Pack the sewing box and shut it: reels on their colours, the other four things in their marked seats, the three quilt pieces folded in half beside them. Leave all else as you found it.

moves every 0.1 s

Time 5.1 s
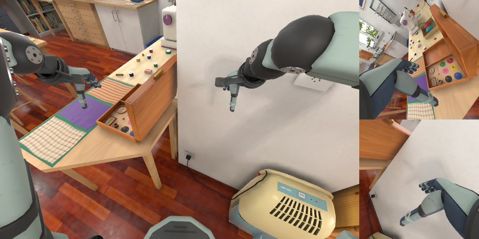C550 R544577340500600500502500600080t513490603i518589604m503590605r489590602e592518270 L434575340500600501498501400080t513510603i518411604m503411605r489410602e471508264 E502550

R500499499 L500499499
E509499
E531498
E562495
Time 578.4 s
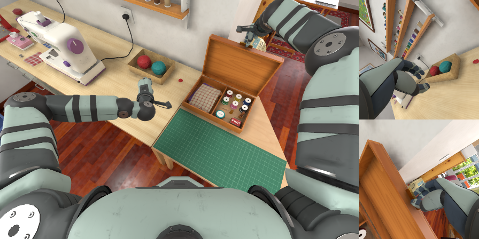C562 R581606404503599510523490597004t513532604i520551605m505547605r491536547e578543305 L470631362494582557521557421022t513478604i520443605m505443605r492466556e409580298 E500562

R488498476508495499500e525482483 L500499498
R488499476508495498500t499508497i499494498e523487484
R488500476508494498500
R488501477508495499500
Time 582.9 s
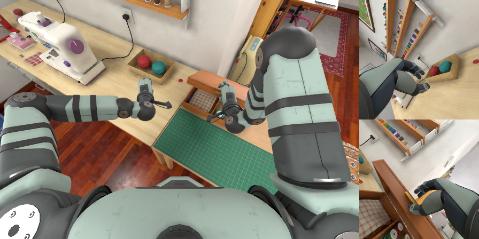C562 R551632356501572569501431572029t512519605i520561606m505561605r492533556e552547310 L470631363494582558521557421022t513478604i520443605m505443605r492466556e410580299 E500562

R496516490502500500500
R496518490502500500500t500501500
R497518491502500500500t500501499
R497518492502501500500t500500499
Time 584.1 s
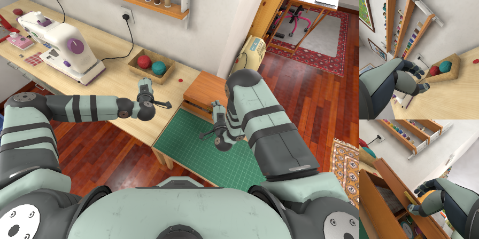C562 R547655348501567574501426567031t513517604i520561606m505561605r492533556e546574313 L470631363494582557521557421022t513478604i520443605m505443605r492466556e410580298 E500562

R500511497t499502501
R500509498
R500507499t498502500
R500506499t498503500
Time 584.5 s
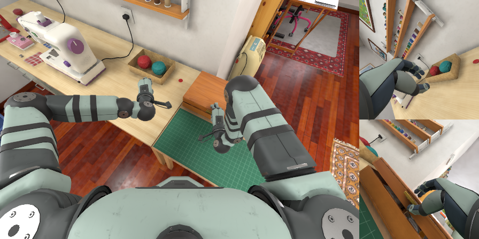C562 R547659347502567574501426567031t513517605i520561606m505561605r492533556e547578312 L470631363494582557522557421022t513478604i520443605m505443605r492466556e410580298 E500562

R500505499501499500500t499503499
R501504499
R501503499500500500500t499503499
R501502499
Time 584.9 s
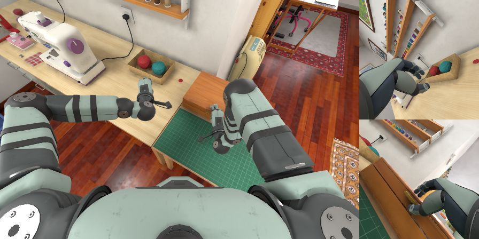C562 R547661347501567574501426567030t512518605i520561606m505561605r492533556e547581312 L470631363494582557522557421022t513478604i520443605m505443605r492466556e410580298 E500562

Rt499503500
hold
Rt500502500
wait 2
R498499493499500500500t500499499i500503500m500503500
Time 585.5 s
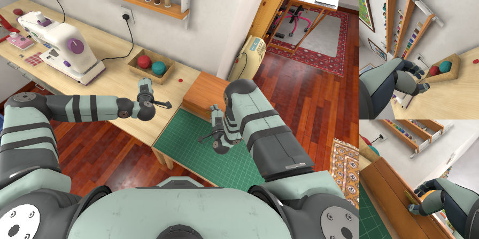C562 R547662347501567574501426567030t513518605i520561606m505561605r492533556e547581312 L470631363494582557521557421022t513478604i520443605m505443605r492466556e410580298 E500562

R496498486497500500500t499494499i500506500m500506500
R495495478495500500500t500489500i500509500m500509501
R495491474494500500500t500487500i500511500m500511500
R499485475492500500500t501490500i500509500m500509500e503477503
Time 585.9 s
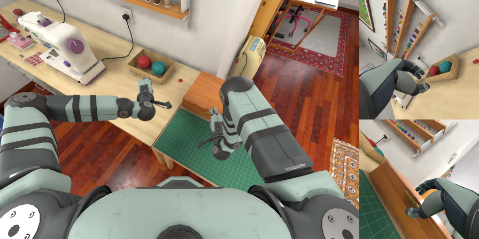C562 R545659338501573569501431573052t512507604i520572606m505572605r492533556e544578312 L470631363494582558522557421022t513478604i520443605m505443605r492466556e410580299 E500562

R504479478490501501500
R508475479490501501500t500497500
R509474479490500500500e505463498
R508476481491499500500e506463497
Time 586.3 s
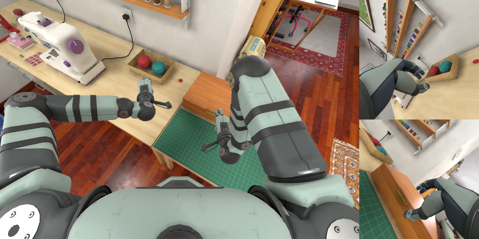C562 R548649329502582557501443582060t512503604i520575606m505575605r492533556e545563312 L470631363494582557521557421022t513478604i520443605m505443605r492466556e410580299 E500562

R507479484492500501500e502468495
R506484488494500500500e501475495
R504488491496500500500e504482496
R503493495
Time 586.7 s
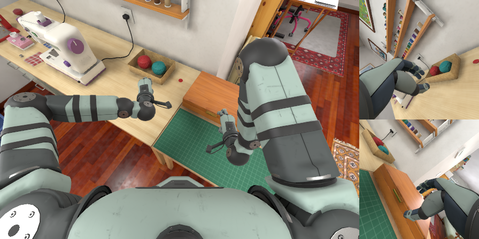C562 R550643324501586550501450586060t512503604i520575606m505575605r492533556e546552310 L470631363494582557522557421022t513478604i520443605m505443605r492466556e410580299 E500562

hold
hold
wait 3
R501500501
hold
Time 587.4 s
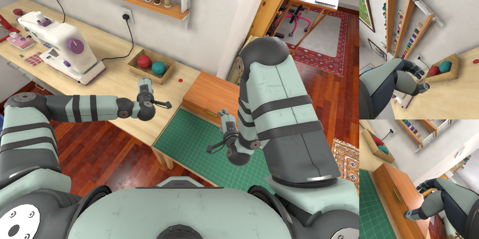C562 R550643324501587550501450586060t512503604i520575606m505575605r492533556e546551310 L470631363494582558521557421022t513478604i520443605m505443605r492466556e410580299 E500562

hold
hold
R500498499 L500498499
R500492499e503492500 L500492499e501490501
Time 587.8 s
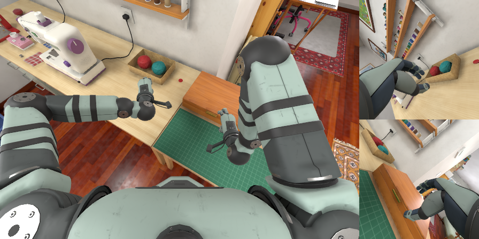C562 R550642325501586550502450586060t512503604i520575606m505575605r492533556e546551310 L470631363494582557521557421022t513478604i520443605m505443605r492466556e410580298 E500562

R501484499e502484501 L501483499e501481501
R501477499e502477500 L501476499e501476501
R501473498e502473499 L501473498e499479499
R500472499e502471498 L500471499e497480498
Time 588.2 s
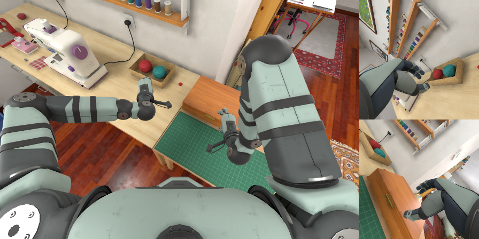C562 R550642325501586550502450586060t512503604i520575606m505575605r492533556e546551310 L470630363494582558521557421022t513478604i520443605m505443605r492466556e409581298 E500562

R500475499e501474499 L500474499e498480499
R501479499e501479500 L500479499e501478501
R501486499e502486502 L501486499e504477503
R501494499e502494502 Le502487503
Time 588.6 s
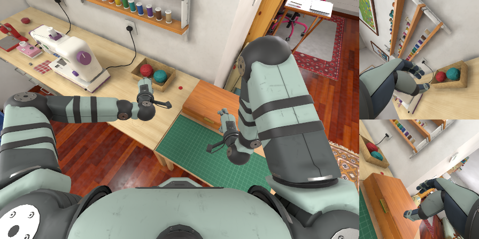C562 R550643325501587550501450587060t512503604i520575606m505575605r492533556e546551310 L470631363494582558521557421022t513478604i520443605m505443605r492466556e410581299 E500562

Re501498501
hold
hold
hold
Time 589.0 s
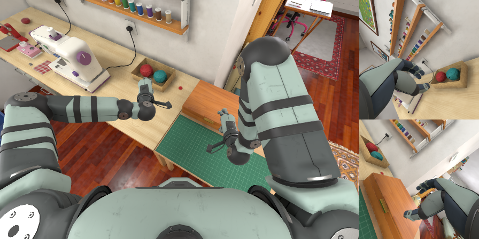C562 R550643325501587550501450587060t512503604i520575606m505575605r492533556e546551310 L470631363494582557522557421022t513478604i520443605m505443605r492466556e410580299 E500562

hold
hold
L500499499
hold
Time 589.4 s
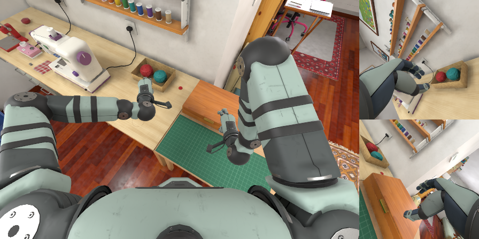C562 R550643325501586550501450586060t512503604i520575606m505575605r492533556e546551310 L470631363494582557521557421022t513478604i520443605m505443605r492466556e410580299 E500562

hold
hold
hold
hold
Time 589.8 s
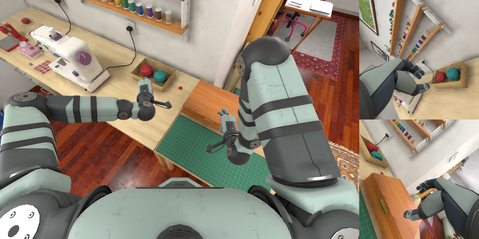C562 R550643325501586550502450586060t512503604i520575606m505575605r492533556e546551310 L470631363494582557521557421022t513478604i520443605m505443605r492466556e410580299 E500562

done
